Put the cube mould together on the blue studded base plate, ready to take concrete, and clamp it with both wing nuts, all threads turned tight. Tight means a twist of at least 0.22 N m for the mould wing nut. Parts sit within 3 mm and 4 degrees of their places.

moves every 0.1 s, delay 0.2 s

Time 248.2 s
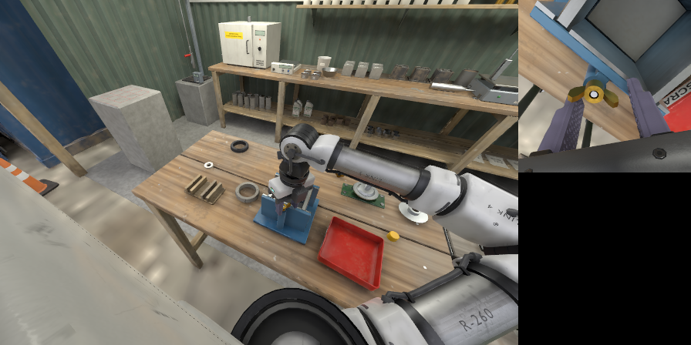C544 R518608327501600499587500550044e590556273

R507500520500490500500e499509510
R515500515501490500500
R519500509501489500500
R518500500500489500500
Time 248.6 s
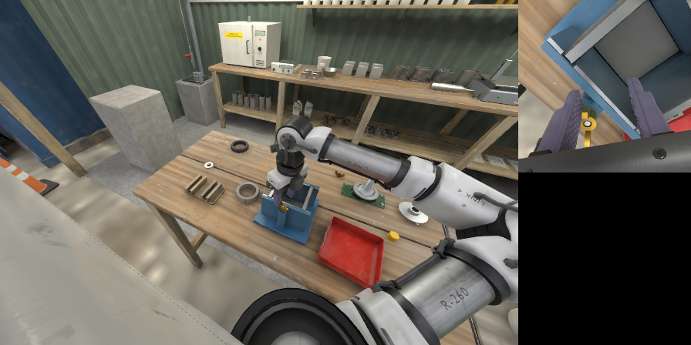C544 R520609335500600500577500563045e589560277

R515500491500489500500
R512500485500490500500
R507500482500489500500
R498500482500489500500
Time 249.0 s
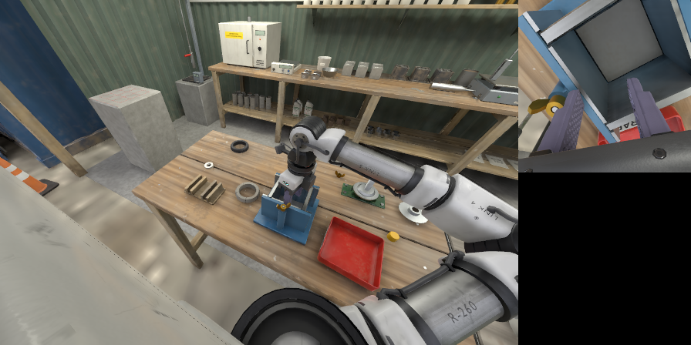C544 R526609333500600500568500574044e591562273

R489500483500489500500
R481500490500489500500
R477500498500489500500
R476500505500489500500
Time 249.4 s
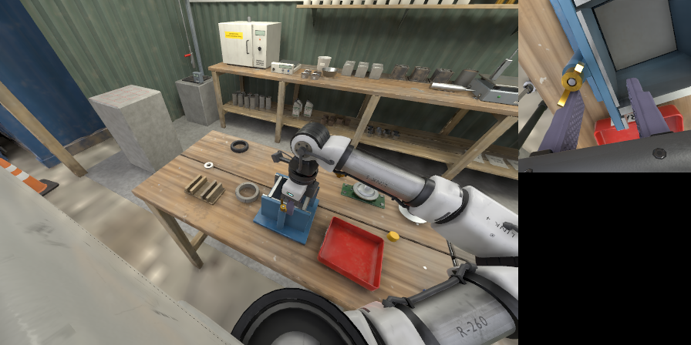C544 R523609326500600500553500585044e592563269

R478500510500489500500
R484500516500489500500
R492500520500489500500
R501500522500490501500
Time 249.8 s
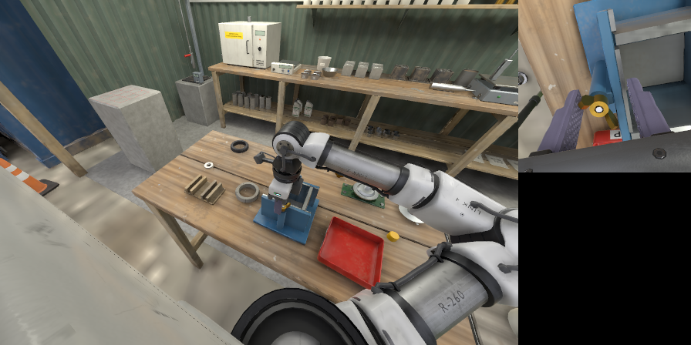C544 R514609329500600500540500592044e590563277

R508500519501490501500
R514500512501489500500
R518500503500489500500
R519500496500490500500
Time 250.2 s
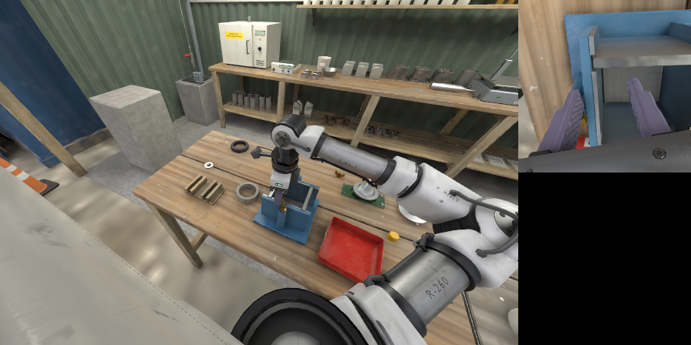C544 R516609337500600500523500597045e588565283

R518500492501489500500e508498479
R511500485501489500500e506490478
R502500480500489500500e505492482
R492500480500489500500
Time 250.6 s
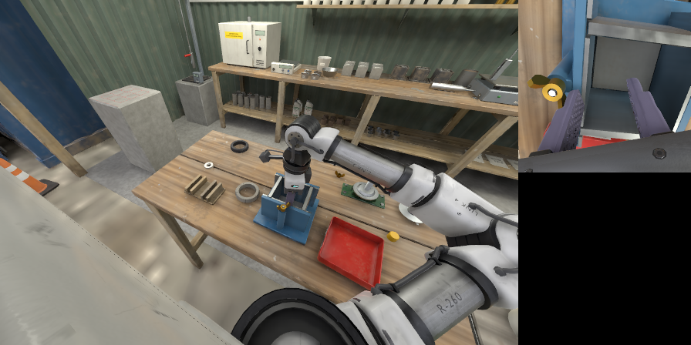C544 R523609334500600500507500600044e591564275

R484500483499489500500
R479500489499489500500
R477500496500489500500
R477500503500489500500
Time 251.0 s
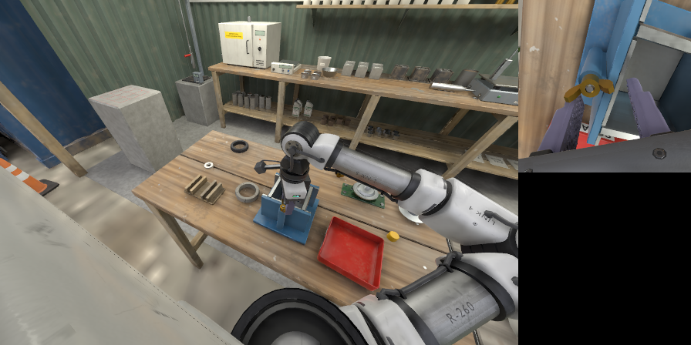C544 R518609327500600500491500600044e591563275

R479500509500489500500
R486500516500490500500
R494500520500490500500
R504500519500489500500
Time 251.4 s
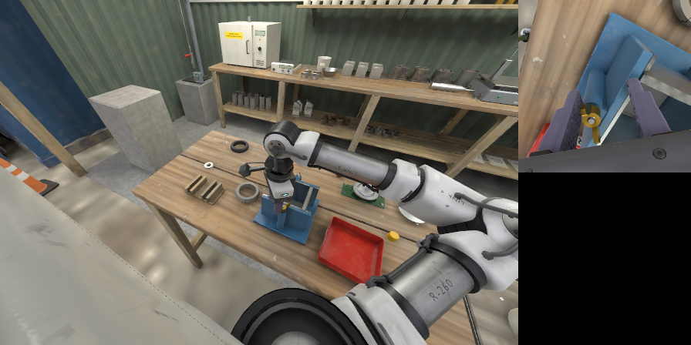C544 R510609330500600500476500597045e588563282

R512500514500489500500
R517500509500489501500
R518500505501489500500
R517500496501490500500
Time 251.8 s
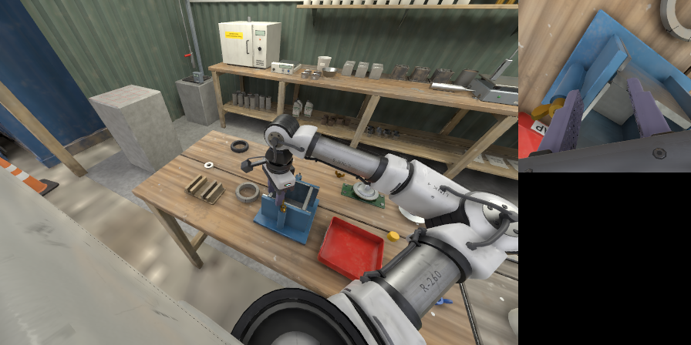C544 R513609337500600499459500591044e587565285

R514500487500490500500e509497479
R507500480500489500500e507487478
R500500477500489500500e504488483
R491500479500489500500e502496493
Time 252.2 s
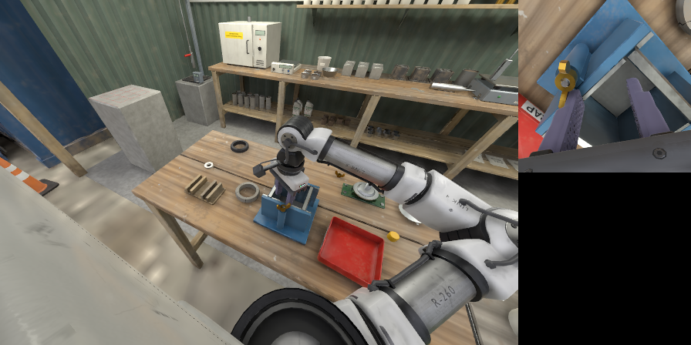C544 R519609333500600500445500584044e590564277

R484500483500489500500e498501505
R479500488499489500500
R479499492499490500500
R486500496500494500500
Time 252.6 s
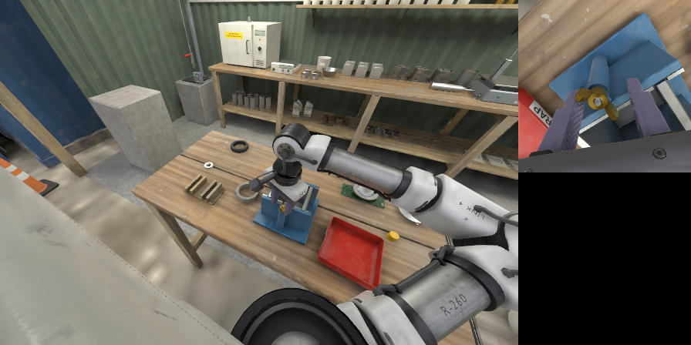C544 R513609325500600500432500573044e589563278

hold
hold
hold
R508500502
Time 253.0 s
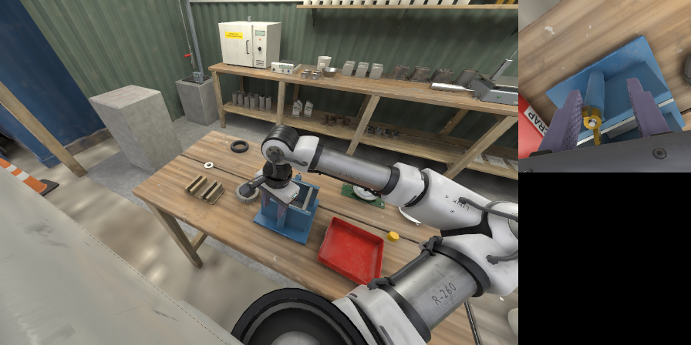C544 R509609324500600500428500570044e588563281

R515500503
R518501503
R515501503
R509501501
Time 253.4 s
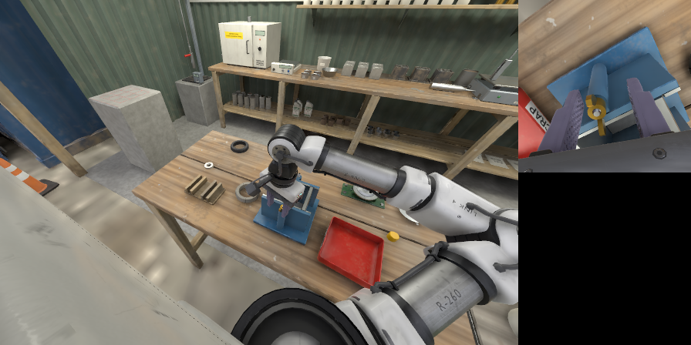C544 R514609325500600500428500570044e590564277

R503500500
hold
R500500500500500500460
R500500500500500500460
R500500500500500500460
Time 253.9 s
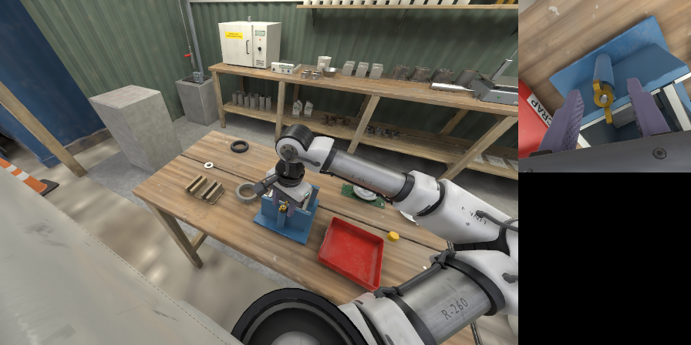C544 R517609326500600500428500570044e591565275

hold
R500500500500500500460
hold
hold
hold
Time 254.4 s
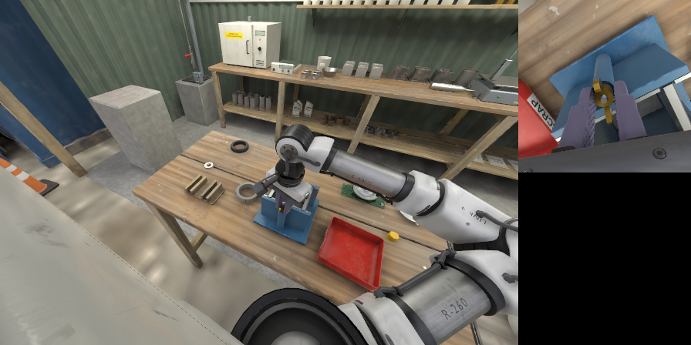C544 R517609325500600500428500570017e591565275

R499500501500503500500
R499500501500522500500
R499500501500542500500
R499500501500552500500
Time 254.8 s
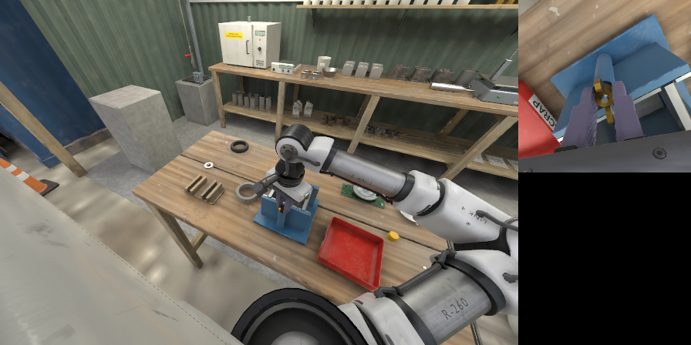C544 R517609326500600500438500578016e591564275

R499500501499555500500
R499500501499555500500
R499500500499555500500
R499500500500555500500
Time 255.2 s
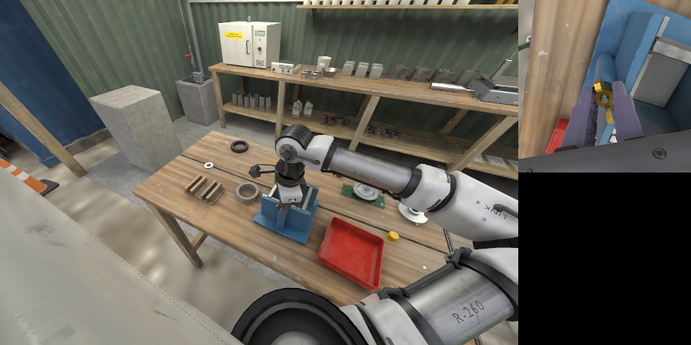C544 R517609326500600500502500600016e590557273

R500500500500551500500e496483494
R500500500499532500500
R500500500499513500500
R500500500
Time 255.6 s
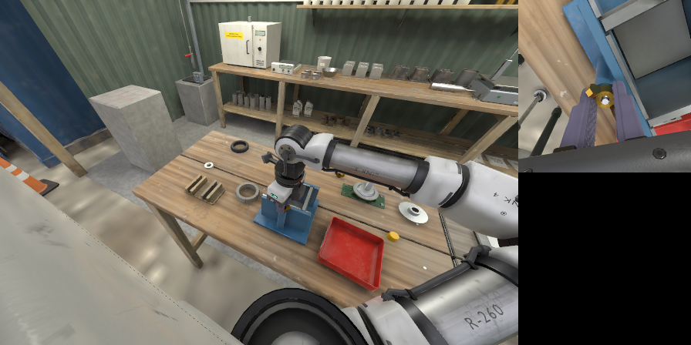C544 R517609326500600501568499573018e588548270

hold
R500500500500501500526
hold
hold
R500500500499502501500
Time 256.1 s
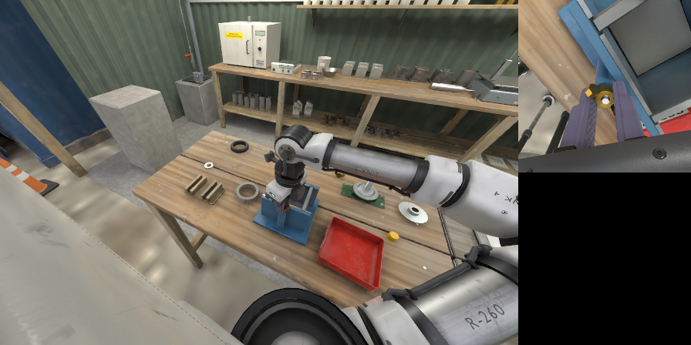C544 R517609326500600501571499570018e588547270

hold
hold
hold
hold
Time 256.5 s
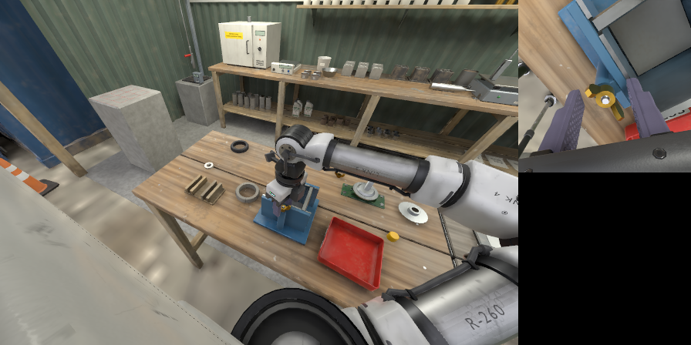C544 R517609326499600500572501569044e588547269

R500488500
R502476502e498494497
R510471509500499499500e499495497
R520475518500498500500
R530487528500498500500
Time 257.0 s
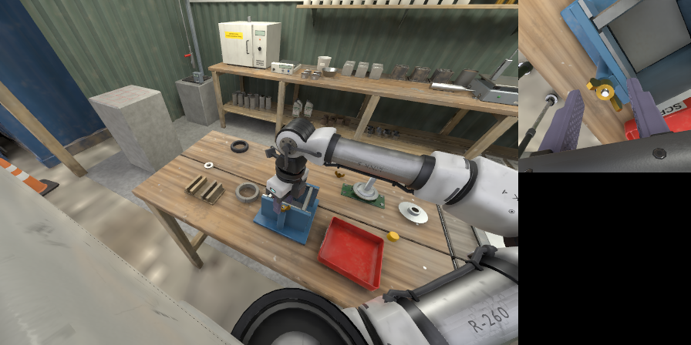C544 R517602326500600500572500569044e588545268

R536499534500497500500
R539504537500497499500
R540505538500497499500
R540505538501497500500
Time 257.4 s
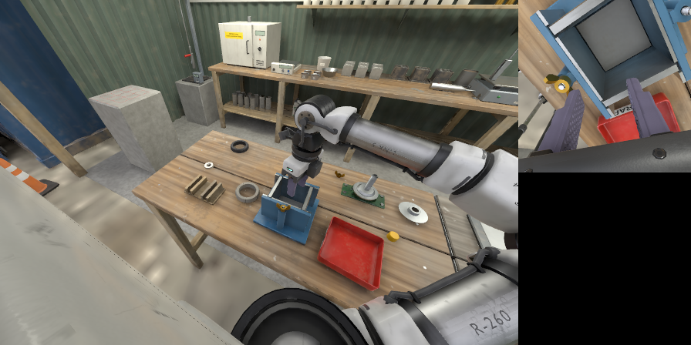C544 R528598337499600500570501572044e588548269

R540505538501497500500
R540505538501497499500
R540505538500497499500
R540505538500497499500
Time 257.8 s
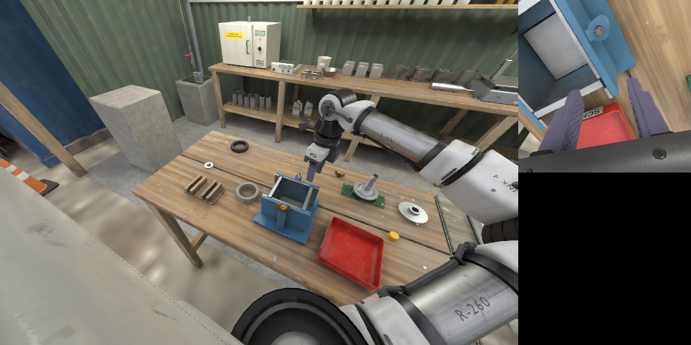C544 R546599353499600500567501575044e588552273

R540505538501496499500
R540505538501496499500
R541506538501497499500
R540506538501497499500
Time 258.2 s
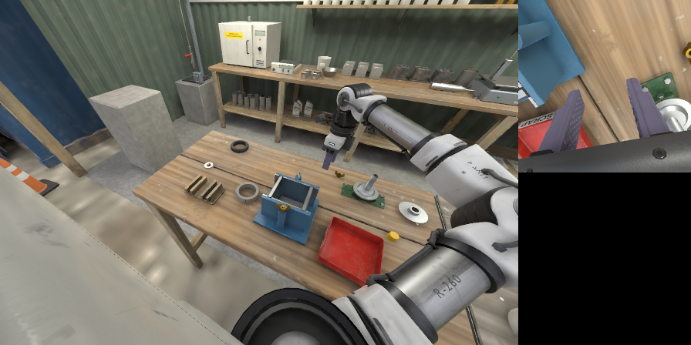C544 R563601369499600499563501578044e586555282

R539508537501497499500
R533518532501497499500
R526529525
R515538515500499499500
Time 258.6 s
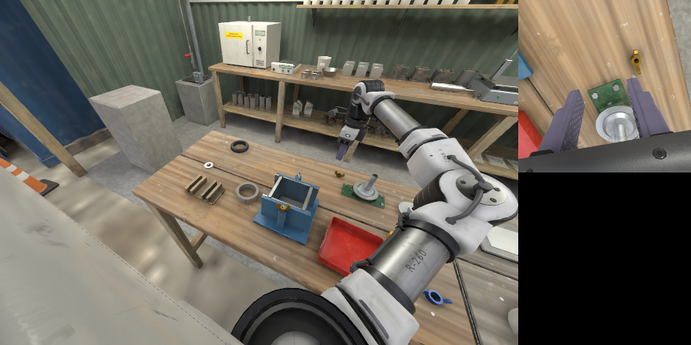C544 R580603384499600500559501580044e580559295

R505541507
R500536502
R500526500
R500513500
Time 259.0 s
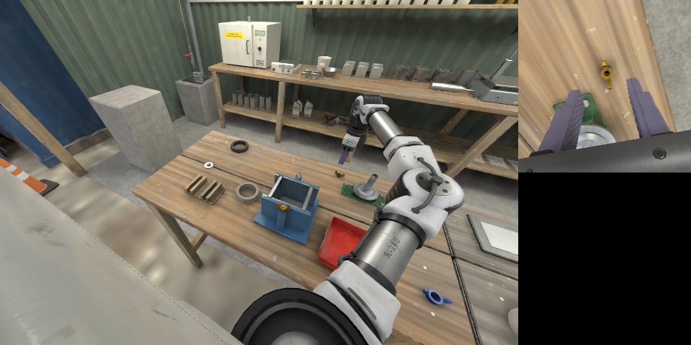C544 R587620391500600499558501582044e577568302

hold
hold
hold
R503509498
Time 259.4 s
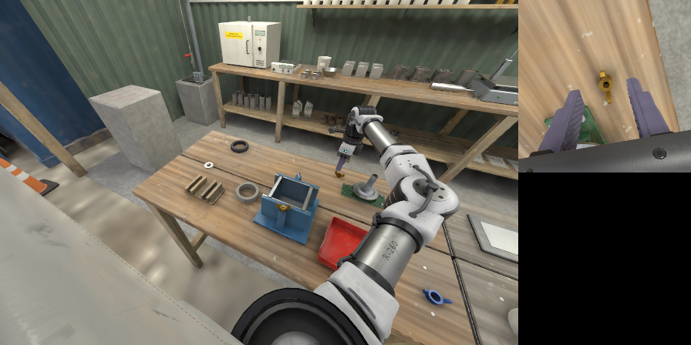C544 R587625391500600500558500582044e577570301

R506517495
R506522495501500500500
R504521497
R501520498
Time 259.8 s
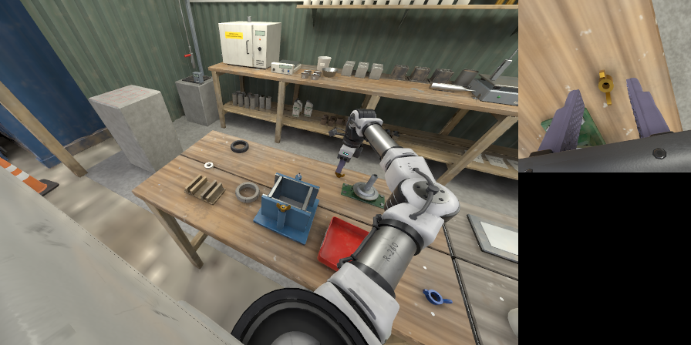C544 R588629390500600500558500582044e578572300

R500517500
R500510500
R500503500
hold
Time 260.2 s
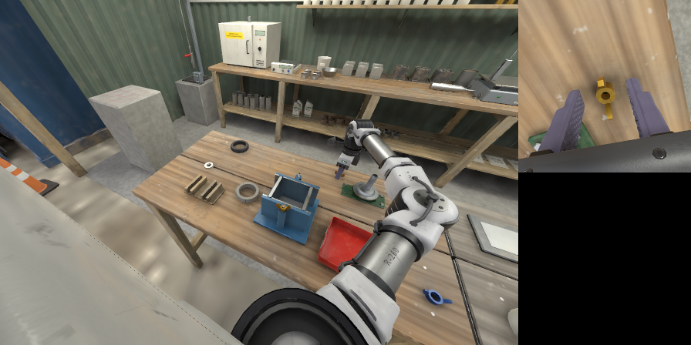C544 R590638389500600500558499582044e579576299

R500499500500500500460
R500500500500500500460
R500500500500500500460
hold
R500500500500500500461
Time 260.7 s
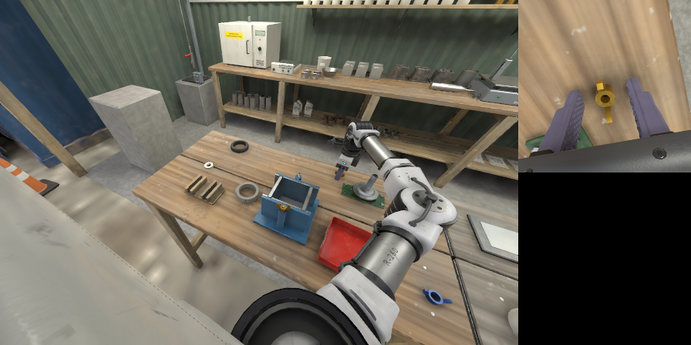C544 R589638389500600501558499582039e579576299

hold
hold
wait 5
R500488500
R500474501
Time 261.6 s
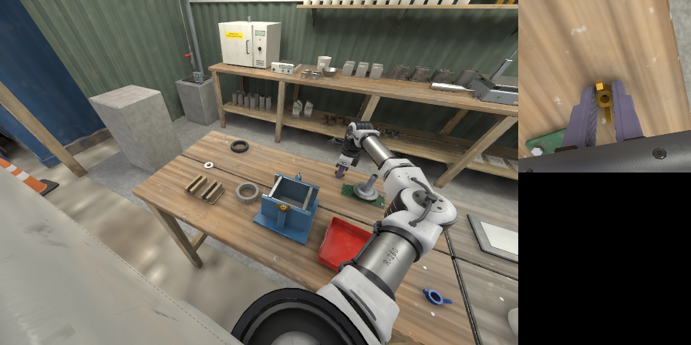C544 R589638389500600501558499582016e579576299

R501463501
R501457500
R500454500
R500454500
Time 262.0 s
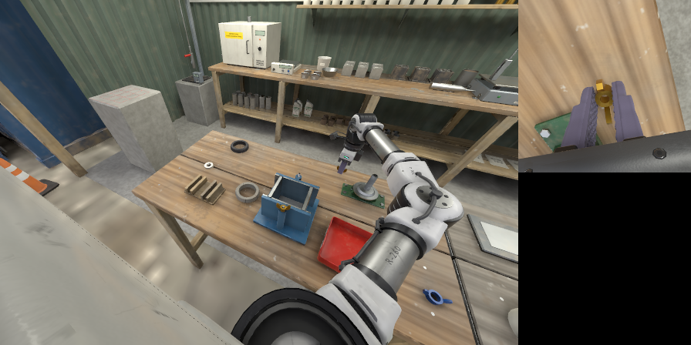C544 R590626390500600501558499581016e579569299

R499455500
R496457498
R486464491
R472473483
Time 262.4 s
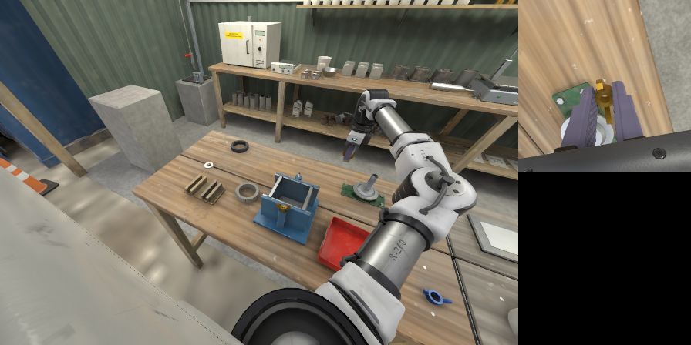C544 R589609390500600501558499582016e577562300

R462486476499500500500
R455497472
R453504471
R453504471
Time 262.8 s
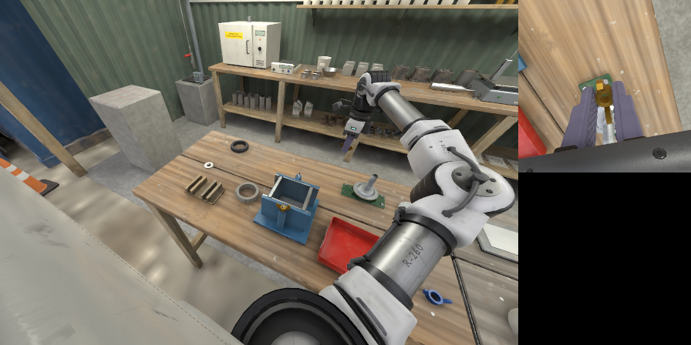C544 R576597382501600501558499582016e581554291

R453503471
R452503471
R454503472
R457503475499499502500
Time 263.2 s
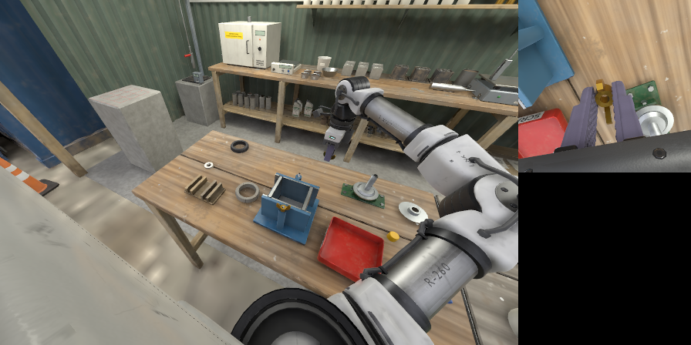C544 R556598369501600500558499582016e584553283

R468503481
R481502488
R490501494
R494501497
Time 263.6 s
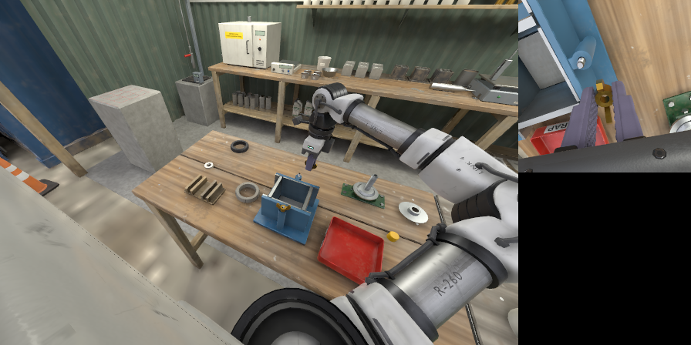C544 R542599361500600500557500582016e585552282

R496501498
R498500499
hold
hold
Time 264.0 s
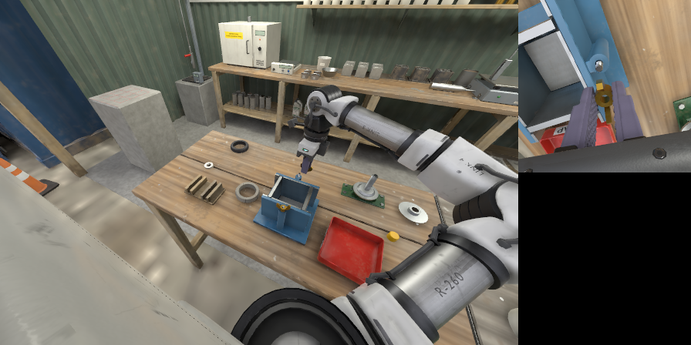C544 R538600358500600499557501582016e585551281

hold
R493503504
R487506508
R489510506
R496512502
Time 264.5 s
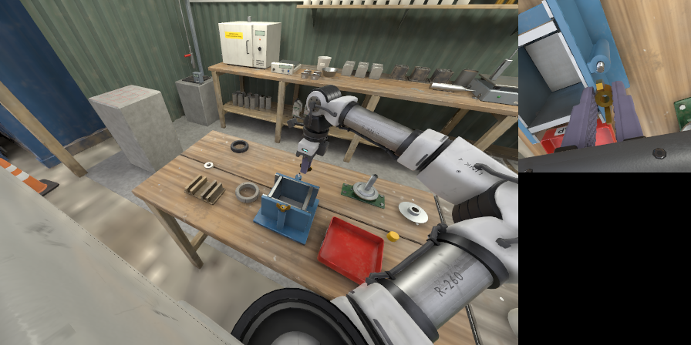C544 R537600359500600500557501582016e585552282

R500511500
R500508500
R500505500
R500502500
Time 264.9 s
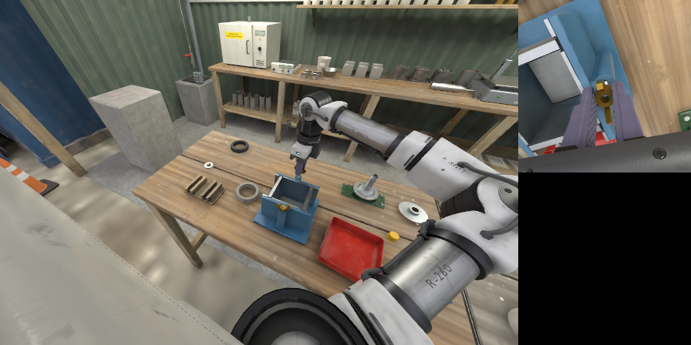C544 R534605361500600499557501582016e584553285

hold
hold
R500503500
R500506500
R500505500
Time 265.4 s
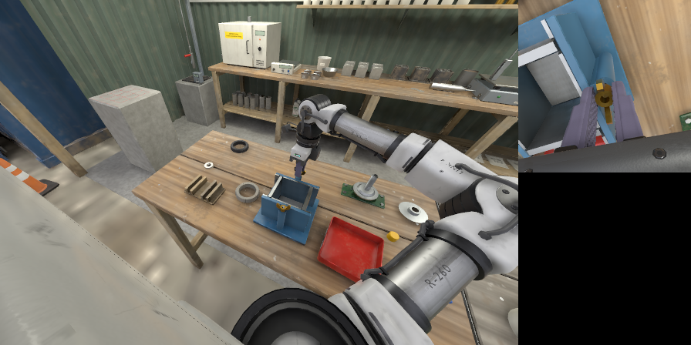C544 R534606361500600500557501582016e584554285

R500502500500504500500
R500501500500523500500
R500501500500544500500e498492498
R500501500499554500500
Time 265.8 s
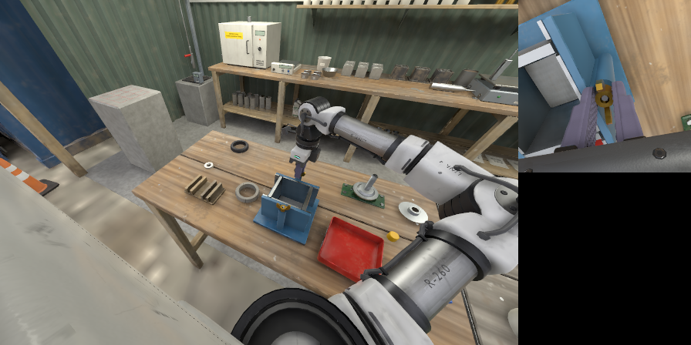C544 R535608361500600500559500581016e584555285

R500501500499555500500
R500501500499556500500e497489498
R500500500499556500500e500500501
R500500500499556500500
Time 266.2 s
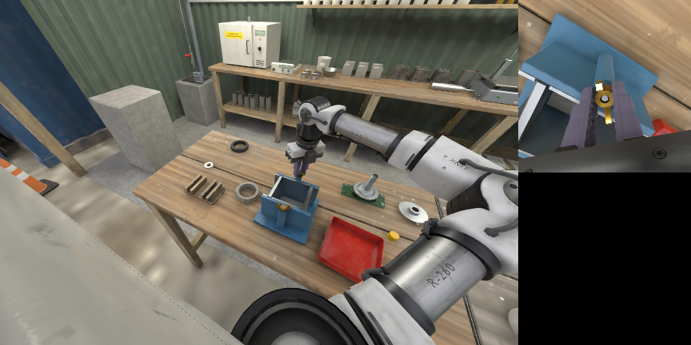C544 R535607361500600500599500512016e583548284

R500500500499552500528e499498500
R500500500499533500500
R500500500499512500500
hold
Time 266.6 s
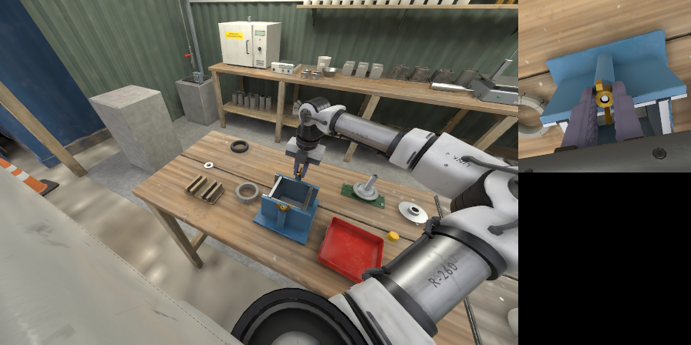C544 R535608361500600500583500445016e583548284

R500500500500500500500
hold
hold
hold
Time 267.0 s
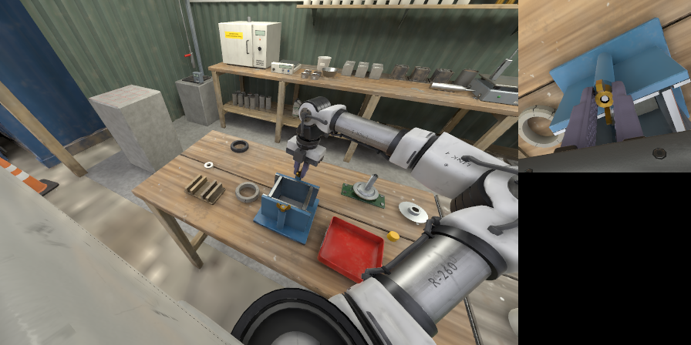C544 R535607361500600500577500436021e583548284

hold
hold
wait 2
R509502504500496500500
R519503508500491500500
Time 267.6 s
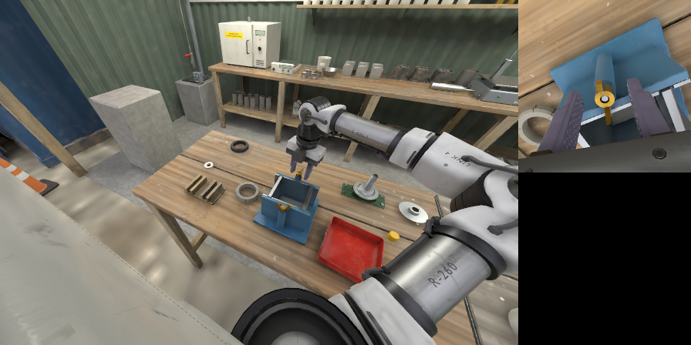C544 R535607361500600500577500436044e583548284

R523502505500489500500
R522501498500489500500
R517500489500489500500
R512500484500489500500
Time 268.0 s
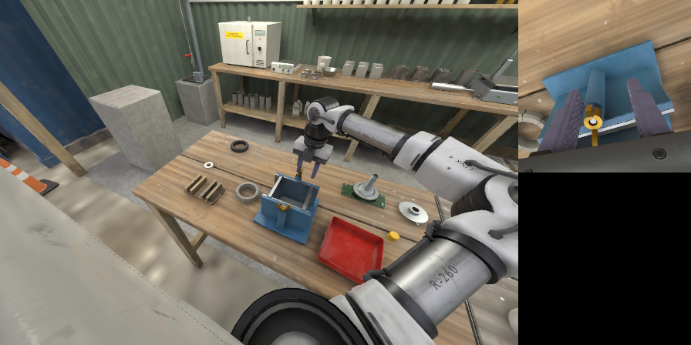C544 R543608362499600499585500448045e585551281

R504499482501489500500e508504484
R496499482500489500500e506504488
R488500485500489500500
R484500489500489500500
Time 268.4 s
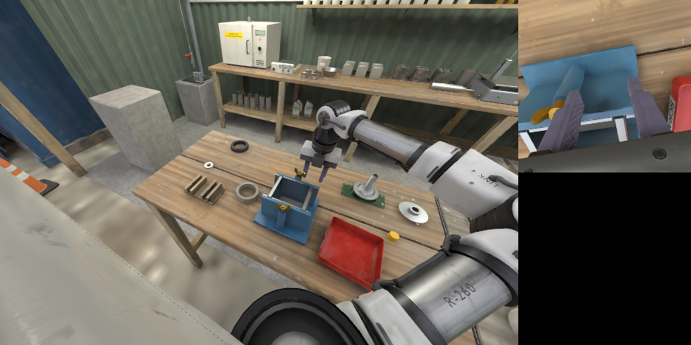C544 R545608355500600500593500462044e588552275

R481500498500489500500
R480500507500489500500
R485500516500489500500
R492500522500489500500
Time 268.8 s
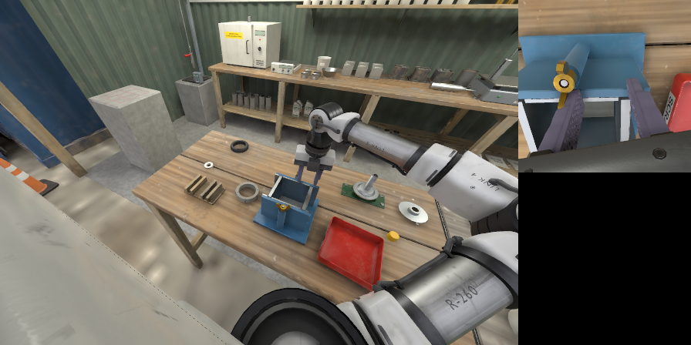C544 R539608353500600500597500476044e588552276

R499500525500489500500
R504501524500489500500
R511501519500490500500
R517500513500490500500
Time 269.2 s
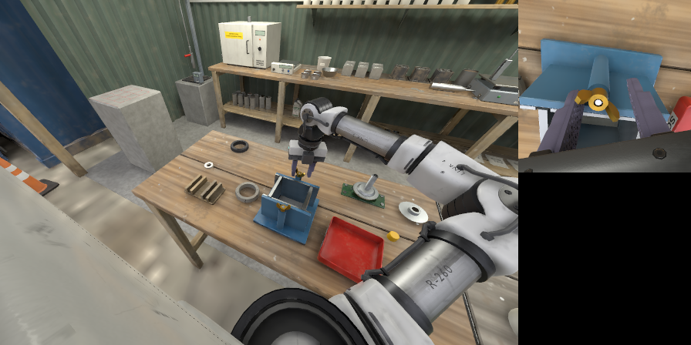C544 R537608362500600500600500492044e584554284

R521500504501490500500
R521500496501489500500
R515500489500489500500
R507499484500489500500
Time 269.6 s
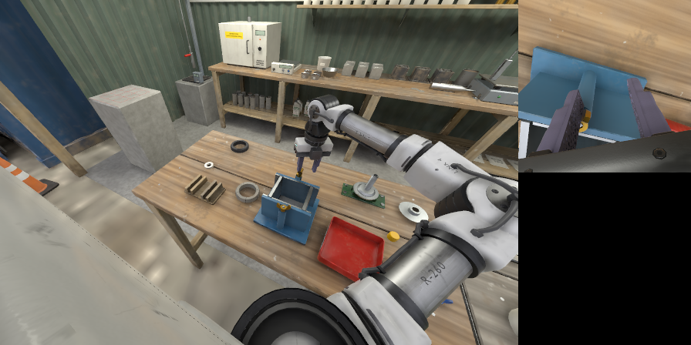C544 R544608366500600500600500508045e584556286

R500499481500489500500
R496500480500489500500
R488500486500489500500
R480500493500489500500
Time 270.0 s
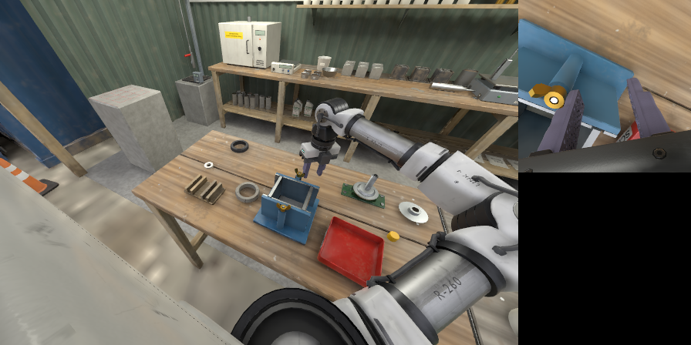C544 R546608359500600500596500526044e588557278

R478500503500489500500
R480500512500489500500
R484500518499489500500
R488500521500490500500
